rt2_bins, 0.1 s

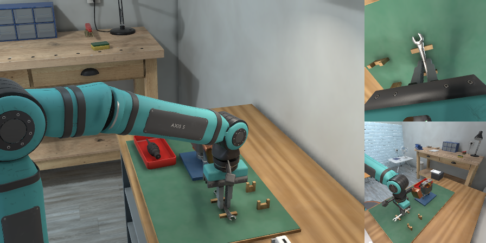R 553 207 30, 0 0 -100, -100 -1 0, 10. Camera 218 -686 728, 21 88 -43, 97 -24 -1

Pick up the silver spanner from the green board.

0 128 128 136 128 128 128 255
